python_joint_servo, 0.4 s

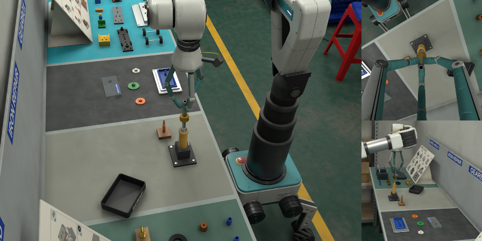R joints 111 1 -95 87 -74 87 -130, 421 177 222, 0 0 -100, 82 57 0, 10, tips 0 -12 199, 8 5 199, -10 6 199. Torso joints 292. Camera 624 996 973, -17 -70 -69, -98 20 3
arm.servo_j([1.936, 0.025, -1.650, 1.517, -1.290, 1.516, -2.277])
arm.gripper.move(0.010)
arm.move_thumb(0.000, -0.012, 0.199)
arm.move_index(0.008, 0.005, 0.199)
arm.move_middle(-0.010, 0.006, 0.199)
torso.move(0.292)

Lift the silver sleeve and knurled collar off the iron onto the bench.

arm.servo_j([2.001, 0.016, -1.595, 1.419, -1.230, 1.613, -2.319])
arm.gripper.move(0.000)
arm.move_thumb(0.000, -0.005, 0.197)
arm.move_index(-0.001, 0.000, 0.195)
arm.move_middle(-0.001, 0.000, 0.195)
